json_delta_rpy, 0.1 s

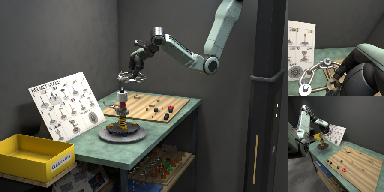R 471 382 283, 19 20 -96, 79 -61 4, 14, tips 21 33 149, 21 79 150, 8 54 76, -13 52 68. Camera -607 2163 763, 48 -84 -27, -87 -49 0

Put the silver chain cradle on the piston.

{"arm": {"position": {"x": -2.7, "y": 22.7, "z": 4.6}, "rotation": {"roll": -0.4, "pitch": -0.1, "yaw": -0.5}, "grip": 0.00}}
